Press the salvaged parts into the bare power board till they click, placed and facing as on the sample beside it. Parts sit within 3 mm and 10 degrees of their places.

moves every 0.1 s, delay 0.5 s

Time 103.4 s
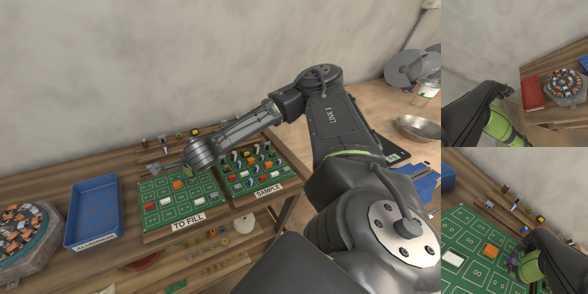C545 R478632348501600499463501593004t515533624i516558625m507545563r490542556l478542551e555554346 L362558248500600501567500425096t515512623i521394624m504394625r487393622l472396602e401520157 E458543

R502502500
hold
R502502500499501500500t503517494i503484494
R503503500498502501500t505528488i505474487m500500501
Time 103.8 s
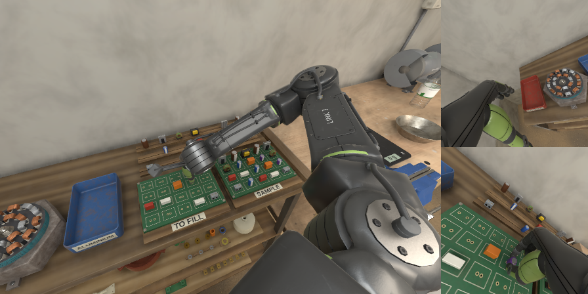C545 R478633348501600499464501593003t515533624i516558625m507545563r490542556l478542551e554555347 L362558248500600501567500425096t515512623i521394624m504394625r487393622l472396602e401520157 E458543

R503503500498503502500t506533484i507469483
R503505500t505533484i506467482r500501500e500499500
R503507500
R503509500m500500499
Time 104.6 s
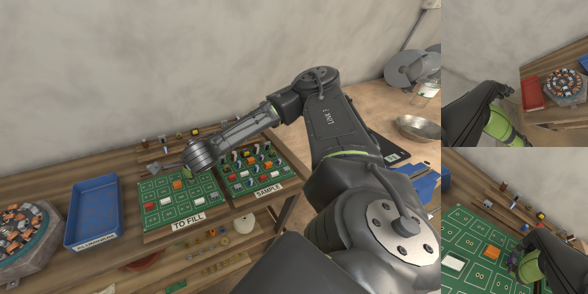C545 R478633348498600497467502594002t515534623i516557625m507545563r490542556l478542551e555554347 L362558248500600501567500425096t515512623i521394624m504394625r487393622l472396602e401520157 E458543

R503510500
R503507500499501499500
R503503500
R503502500
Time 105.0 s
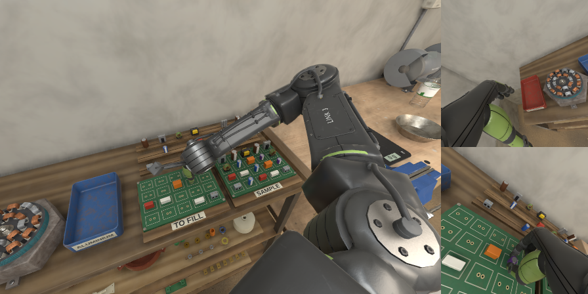C544 R478634348498600498467502594002t515534623i516557625m507545563r490543556l478542551e554554347 L362557248500600501567501425096t515512623i521394624m504394625r487393622l472396602e401520158 E458543

hold
hold
hold
R503503499500500502500t502517494i503482493
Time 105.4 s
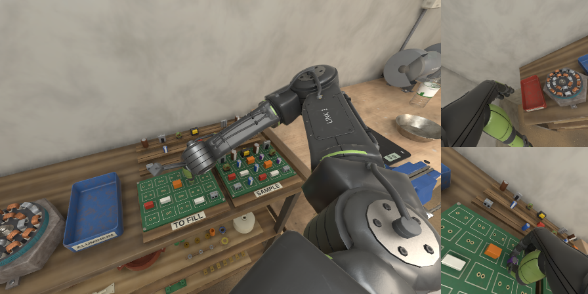C544 R478634348498600498467501594002t515534623i516557625m507545563r490543556l478542551e554554347 L362557248500600501567501425096t515512623i521394624m504394625r487393622l472396602e401520158 E458543

R504503498500500503500t500499500i500499500
R503502498t500498500i499502500
Rt500496500i499503500
R502500499t500490500i499510499m500500502r500499502l500499501
R502497499t500487500i499514499m500497504r500500504l500499504
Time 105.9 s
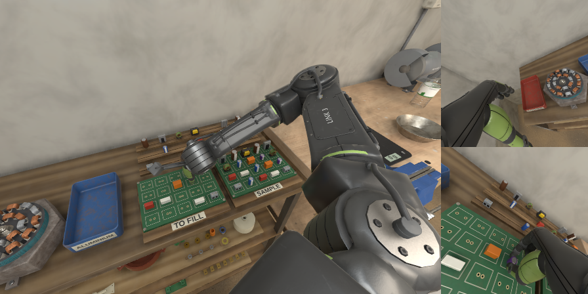C545 R478634348498600497467502595002t515534623i517557625m507545563r490543556l478542551e554554347 L362557248500600501567500425096t515512623i521394624m504394625r487393622l472396602e401520158 E458543

R502493499t500492501m499498508r500499504l500499503
R501489500i499505500m499499507l501499506
R501484505m500500506r500497504
R503481510m500501504r500498504
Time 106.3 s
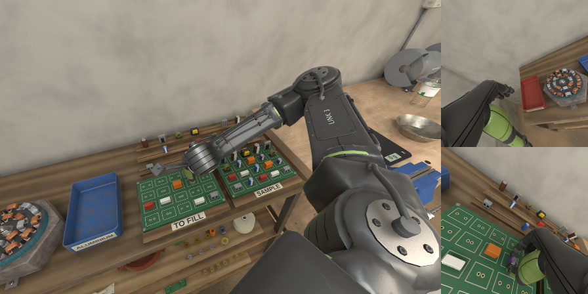C545 R479634347496600498468501595006t515532623i516561626m507545563r490543556l478542551e556555346 L362557248500600501567500425096t515512623i521394624m504394625r487393622l472396602e401520157 E458543

R505485519500499500500r500499504l500500502
R507492527501498499500i500499500r500500502e512495496
R509496536501497499500m500500501r500500502e512494496
R510498542501497498500e513498496
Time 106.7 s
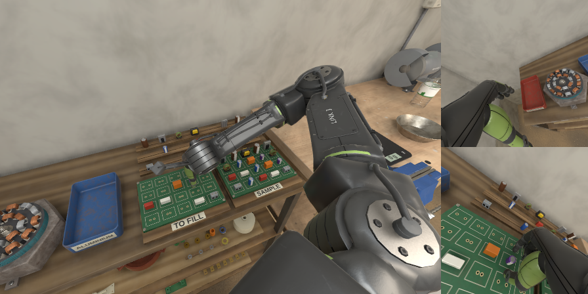C545 R479632347496600497467501595022t515521624i515574625m506543570r490542560l478540555e557554346 L362557248500600501567500425096t515512623i521394624m504394625r487393622l472396602e401520157 E458543

R511500545501497498500e510500497
R511504543501497498500e507501498
R509505539501497499500
R508511531501498499500
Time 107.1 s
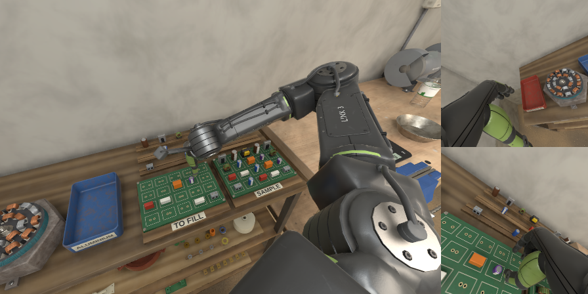C545 R480626355496600498466501594022t515521624i515573625m506544573r490540565l479540559e562551345 L362557248500600501567500425096t515512623i521394624m504394625r487393622l472396602e401520157 E458543

R506510521
R504507512501499500500
R502503505
hold
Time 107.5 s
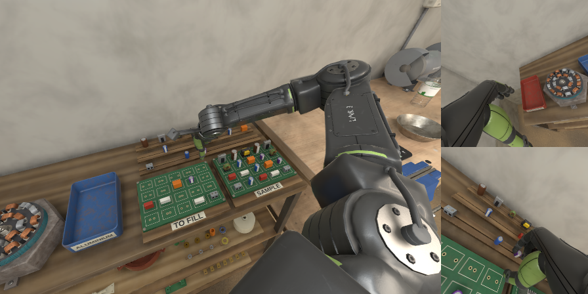C545 R484626374499600498462501592022t515521624i515573625m506543574r490540566l479540559e566550343 L362557248500600501567501425096t515512623i521394624m504394625r487393622l472396602e401520157 E458543

hold
hold
hold
R500503500t500505500i500497500
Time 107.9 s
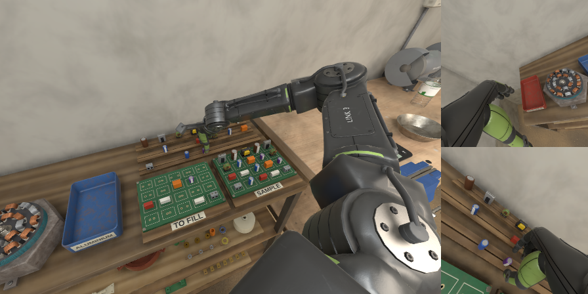C545 R486631384500600499459501591022t515521624i515573625m506543574r490540566l479540559e565552344 L362557248500600501567500425096t515512623i521394624m504394625r487393622l472396602e402520157 E458543

R500506500
R500507500t500505500i500497500e499507501
R500507499t500504500i500497500e499509501
R501505499t500504500i500497500
R501502499t500504500i500497500
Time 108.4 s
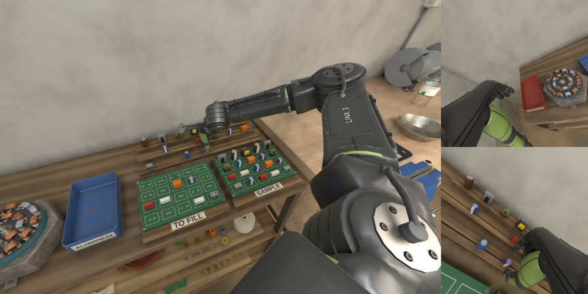C545 R486631384500600499459500591022t515521624i515573625m506543574r490540566l479540559e565552344 L362557248500600501567500425096t515512623i521394624m504394625r487393622l472396602e401520157 E458543

Rt500504500i500497500
Rt500504500i500497500
Rt500504500i500496500
Rt500504500
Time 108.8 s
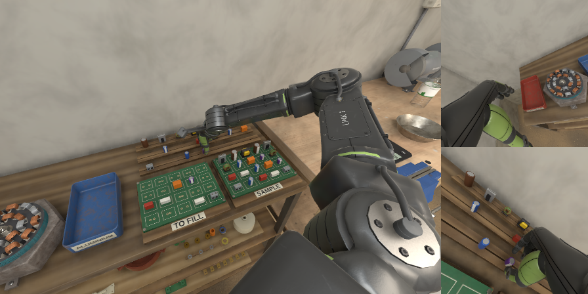C545 R486635385500600499459500591014t515527624i515569625m506543574r490540566l479540559e564555344 L362557248500600501567500425096t515512623i521394624m504394625r487393622l472396602e401520157 E458543

R501495500t500504500i500496500
R501491499t500502500i500496500
R501486494i500499500
R502484488t500506498i500495498m500500499r500500499l500500499
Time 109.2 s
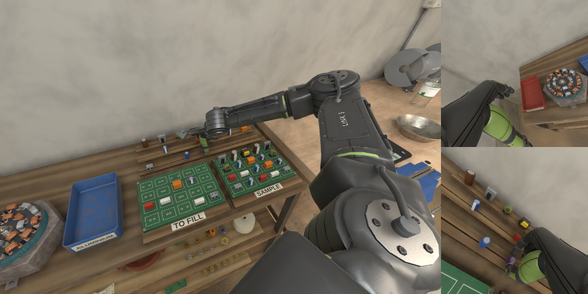C545 R486636384500600500459500591008t515532624i515566625m506543574r490540566l479540559e564556344 L362558248500600501567500425096t515512623i521394624m504394625r487393622l472396602e401520157 E458543

R504488479t500511496i501491497m500500497r500500497l500500497
R506494469t501513495i502489496l501500497
R507498458500500499500i502488497m500500497r500500497
R509499452i502488496m500500497r500500497l501501498
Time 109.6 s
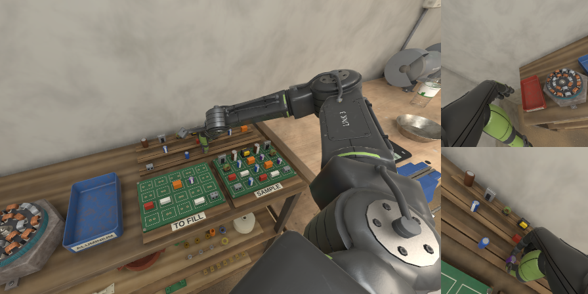C545 R486634384500600500459500591004t515534625i515563626m506543574r490540566l479540559e565555344 L362557248500600501567500425096t515512623i521394624m504394625r487393622l472396602e401520157 E458543

R509500449t502513496i502487496m500500497r500500497l500500498e509501496
R508500450m500500497r500500497l500500498e505500498
R507500455m500500497r500500497l500500498e502503499
R507501463t501513496m500500497l500501498e499503500
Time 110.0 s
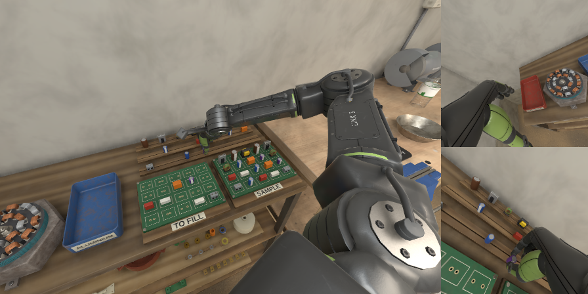C545 R488630376500600500459500591001t515536624i515562625m506543572r490540564l479540557e570555342 L362557248500600501567500425096t515512623i521394624m504394625r487393622l472396602e401520157 E458543

R505502474e498503501
R503500485m500500497r500501498l500501498e498500501
R502500493
R501500497
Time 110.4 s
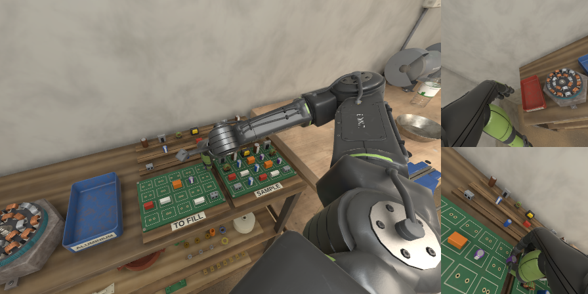C545 R491629355501600500459500591001t515536624i516562625m507544568r490540560l479540555e573555341 L362557248500600501567500425096t515512623i521394624m504394625r487393622l472396602e401520157 E458543

Rm500501499r499501499l500501499
hold
hold
R501501497503503502500r500502499
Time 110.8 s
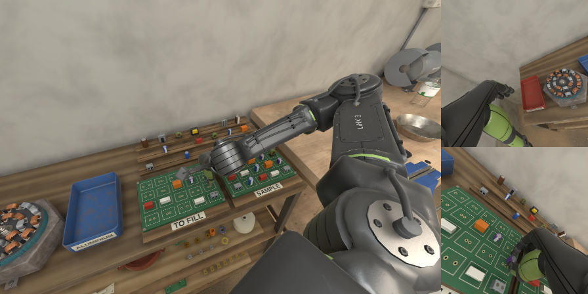C545 R494630343501600500459500591001t515536624i516562625m507544565r491540558l479541552e573556341 L362557248500600501567500425096t515512623i521394624m504394625r487393622l472396602e401520157 E458543

R501503495506505504500
R501503496505504503500
R501502498
R501504499
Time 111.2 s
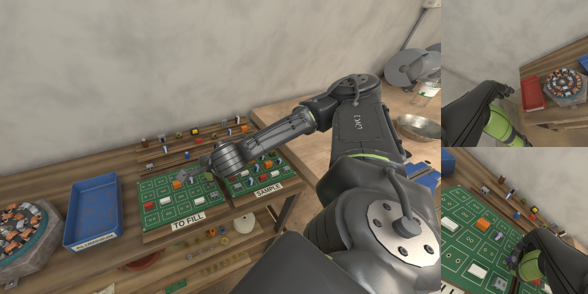C545 R494630343501600500459501591002t515536624i516562625m507545563r490541556l478542551e573556341 L362557248500600501567500425096t515512623i521394624m504394625r487393622l472396602e401520157 E458543

R501505499
R501504499
hold
R502503500
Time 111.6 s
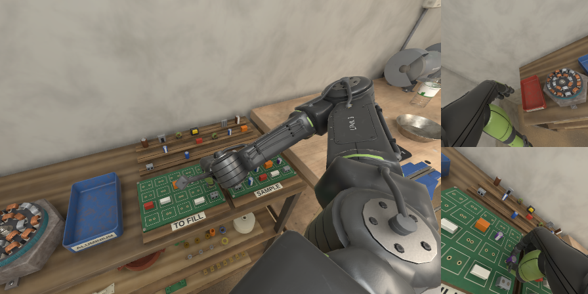C545 R494632342498600506464494593002t515536624i516562625m507545563r490543556l478542551e571558342 L362557248500600501567500425096t515512623i521394624m504394625r487393622l472396602e401520157 E458543

Rt503513496
Rt503516494i502484494r500500501
R503504500499501502500t505527488i505474488m500500501l500499501
R503505501497503503500t505533483i506468484
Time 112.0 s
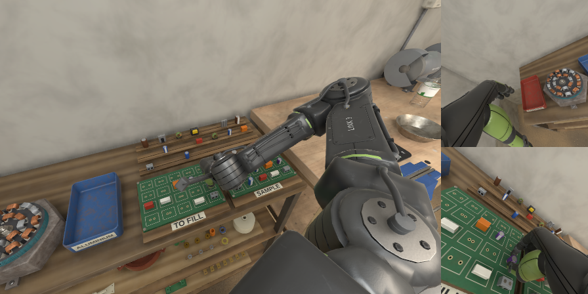C545 R493632342497600506464493593001t515537624i516562625m507545563r490543556l478542551e570559343 L362557248500600501567501425096t515512623i521394624m504394625r487393622l472396602e401520158 E458543

R503506501t506533483m500501500
R503508501r500500499
R503510500m500500499l501501499
R502511500499500500500
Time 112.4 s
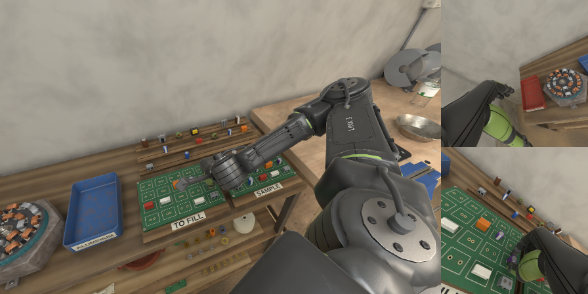C545 R494632342497600506464493593001t515537624i515561625m507545563r490543556l478542551e571559342 L362557248500600501567500425096t515512623i521394624m504394625r487393622l472396602e401520158 E458543

R502513500
R502512501
R503512501t505532483
R503511501
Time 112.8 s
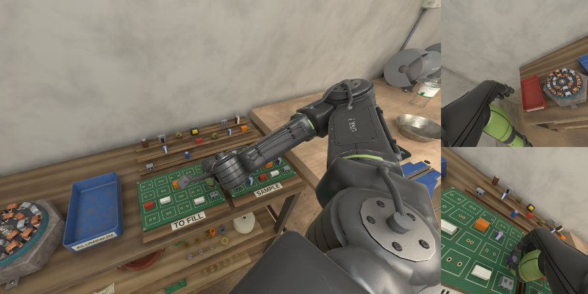C544 R494633342494600504467494594000t515538623i516561625m507545563r490543556l478541552e572559342 L362557248500600501567501425096t515512623i521394624m504394625r487393622l472396602e401520158 E458543

R502508501
R502504501
R503503501
hold
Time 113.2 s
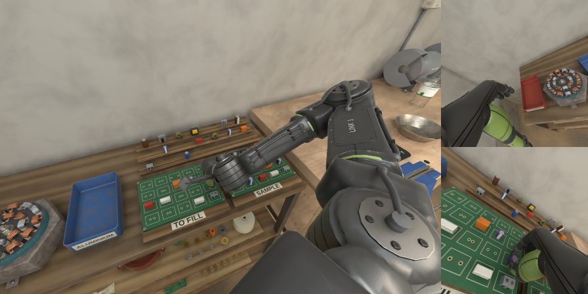C544 R493634343493600505467493594000t515538623i516561625m507545563r490543556l478542551e572560343 L362557248500600501567501425096t515512623i521394624m504394625r487393622l472396602e401520158 E458543

hold
hold
R502504501t502517494i503483494
R502503502498500500500t500499500i500499500
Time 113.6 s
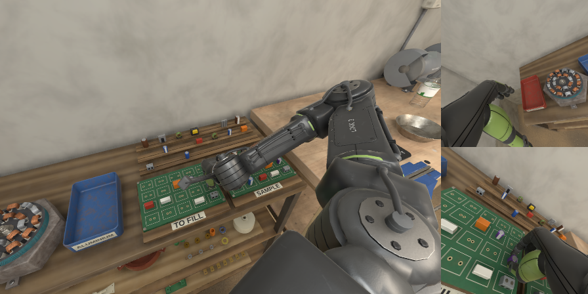C544 R494634342494600504467494594000t515538623i516561625m507545563r490543556l478542551e572560342 L362557248500600501567501425096t515512623i521394624m504394625r487393622l472396602e401520158 E458543

Rt500498500i500502500
R501502502t500497500i499504500
R501500501
R501497501
R501493500t500500499i500498500
R501489500
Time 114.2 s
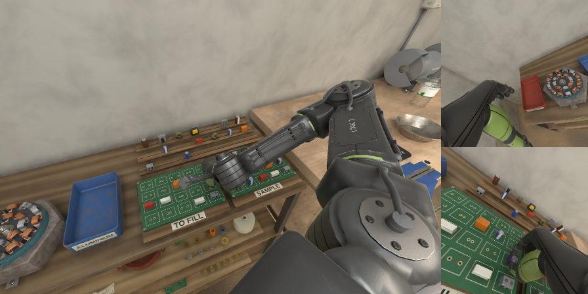C544 R494634342494600503466495594002t515536624i517561625m507545563r490543556l478542551e573560342 L362557248500600501567501425096t515512623i521394624m504394625r487393622l472396602e401520158 E458543

R503482504
R505476510e514490493 Le500500500
R509477518500499500500t500497500i500501500m500499503r500499502l500499501e520491489
R514482527500499499500t499496501i499502500m500499507r500497503l501497503
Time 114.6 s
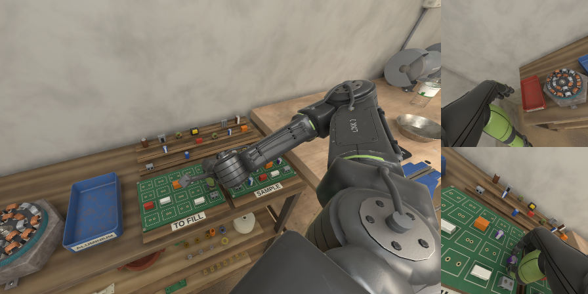C545 R494634342494600502466496594007t515532624i516565625m507545563r490543556l478542551e573560341 L362557248500600501567500425096t515512623i521394624m504394625r487393622l472396602e401520157 E458543

R518490537500499499500m500499508r500498506l500499504
R521496543500499499500t500497501i499502500r500499504l500499503
R522498546500499499500m499500505r500500503l500499506
R522499546500499499500m499500502r500500502
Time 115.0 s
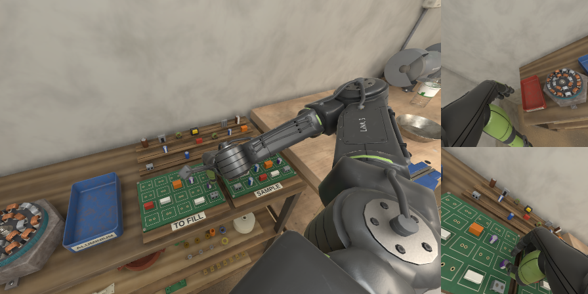C545 R495627345494600502466496594006t516533623i516563625m507545563r490543556l478542551e577557339 L362557248500600501567500425096t515512623i521394624m504394625r487393622l472396602e401520157 E458543

R521499545500499499500m500500502r500500502
R521499545500499499500m500500502r500500502
R521499545500498499500r500500502
R521499545500498499500r500500502
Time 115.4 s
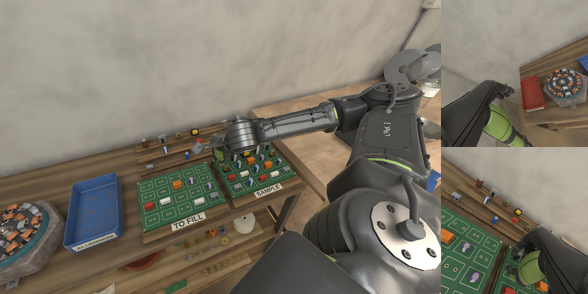C545 R501623360495600502465497594010t515529624i515565625m507543570r490540561l478540554e587557333 L362558248500600501567500425096t515512623i521394624m504394625r487393622l472396602e401520157 E458543

R520499545500499499500r500500502
R520500545500499498500
R521504544e485495511 Le501500500
R520509543500499499500
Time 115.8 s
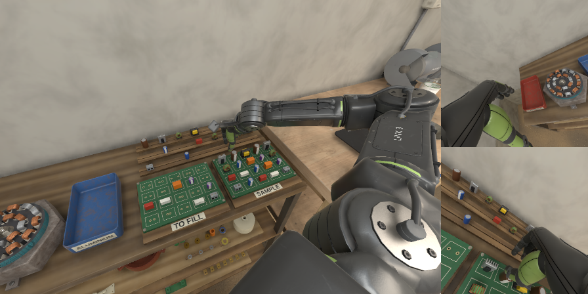C545 R510623380496600501463498593012t515528624i515566625m506543573r490540563l478539559e591558330 L362558248500600501567500425096t515512623i521394624m504394625r487393622l472396602e401520157 E458543

R518512539
R515515531500499499500
R511512521501499499500
R507508513
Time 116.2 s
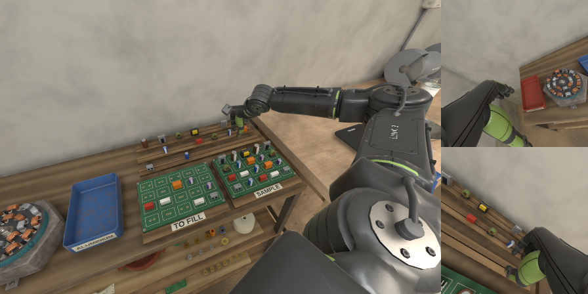C545 R518623400498600500461499592012t515528624i515566625m506543574r490540566l479539559e588557332 L362558248500600501567500425096t515512623i521394624m504394625r487393622l472396602e401520157 E458543

R503503505
hold
hold
hold
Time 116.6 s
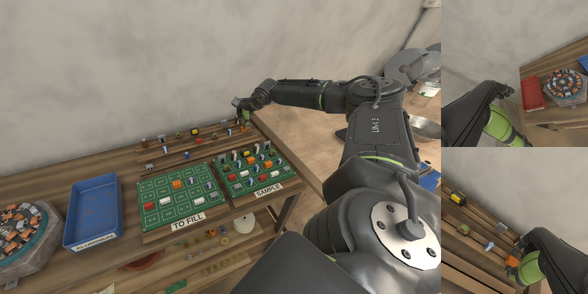C545 R526629417499600499460501592012t515528624i515566625m506543574r490540566l479539559e580556337 L362557248500600501567500425096t515512623i521394624m504394625r487393622l472396602e401520157 E458543

hold
hold
hold
R500499498
